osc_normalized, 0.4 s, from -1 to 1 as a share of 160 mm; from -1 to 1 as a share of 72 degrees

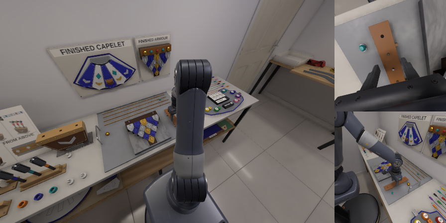R 453 -198 53, 0 1 -100, 2 100 1, 54. Base. Camera 12 114 675, 61 -33 -72, -48 -88 0

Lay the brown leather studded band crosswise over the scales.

[-0.005, 0.013, -0.116, -0.010, -0.002, 0.007, 0.02, 0.000, 0.000, 0.000]
